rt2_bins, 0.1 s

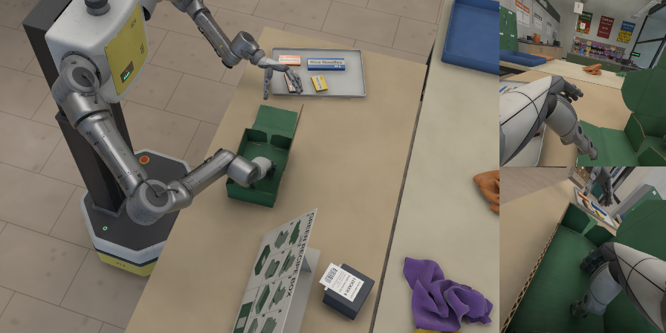R 576 -51 18, 6 1 -100, 18 98 2, 71, tips 11 5 134, 25 92 135, 7 93 135, -11 95 131. L 545 277 109, 44 -64 -63, -89 -42 -19, 104, tips 9 10 133, 25 -112 135, 6 -113 135, -12 -113 131. Base. Camera 906 -1062 1713, -19 52 -83, 94 35 1

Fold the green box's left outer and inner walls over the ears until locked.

0 128 128 128 128 128 128 89 128 128 128 128 128 128 128 128 128 128 128 128 127 134 113 128 128 128 1 128 128 128 128 128 128 128 128 128 128 128 128 128 128 128
